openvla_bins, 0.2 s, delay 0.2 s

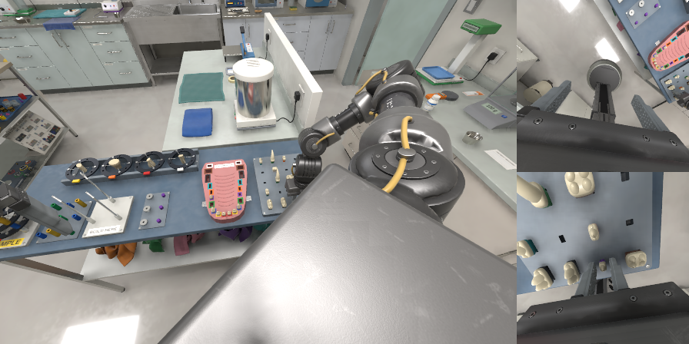R 156 110 779, 0 62 78, 99 -12 9, 25. L -310 108 238, 0 62 78, 69 -57 45, 110. Base. Head -47 52. Camera 716, 0 -62 -78

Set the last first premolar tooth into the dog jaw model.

128 128 128 128 128 128 0 128 128 128 128 128 128 255 128 128 128 128 128
